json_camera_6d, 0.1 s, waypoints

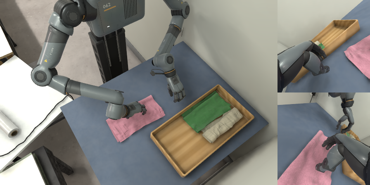R -27 115 1190, 4 48 88, 83 -50 24, 66, tips 17 6 123, 27 88 125, 6 88 125, -16 88 121. L 200 26 1211, 10 63 77, -50 -64 58, 29, tips 16 -24 124, 26 -70 125, 6 -70 125, -15 -70 121. Base. Camera 1938, -1 -50 -87
{"right": {"position": [-0.027, 0.115, 1.190], "rotation": [-0.556, -0.719, 0.417, 0.830, -0.505, 0.237], "gripper": 0.066, "thumb": [0.017, 0.006, 0.123], "index": [0.027, 0.088, 0.125], "middle": [0.006, 0.088, 0.125], "ring": [-0.016, 0.088, 0.121]}, "left": {"position": [0.200, 0.026, 1.211], "rotation": [-0.862, 0.443, -0.246, -0.496, -0.642, 0.584], "gripper": 0.029, "thumb": [0.016, -0.024, 0.124], "index": [0.026, -0.070, 0.125], "middle": [0.006, -0.070, 0.125], "ring": [-0.015, -0.070, 0.121]}, "base": [0.000, 0.000, 0.000]}

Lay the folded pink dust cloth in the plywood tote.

{"right": {"position": [-0.027, 0.118, 1.195], "rotation": [-0.550, -0.722, 0.420, 0.834, -0.501, 0.232], "gripper": 0.066, "thumb": [0.016, 0.006, 0.123], "index": [0.027, 0.088, 0.125], "middle": [0.006, 0.088, 0.125], "ring": [-0.016, 0.087, 0.121]}, "left": {"position": [0.200, 0.029, 1.216], "rotation": [-0.863, 0.442, -0.246, -0.496, -0.642, 0.584], "gripper": 0.029, "thumb": [0.017, -0.025, 0.124], "index": [0.025, -0.069, 0.125], "middle": [0.006, -0.070, 0.125], "ring": [-0.015, -0.070, 0.121]}, "base": [0.000, 0.000, 0.000]}
